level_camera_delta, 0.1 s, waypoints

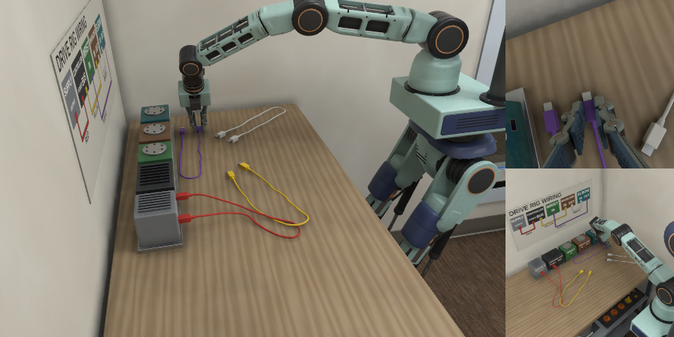R -202 623 1350, -5 90 42, 99 0 12, 15. Base. Camera 649, -2 51 86, 100 3 0

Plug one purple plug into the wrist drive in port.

R500449499500500500485 B500500500
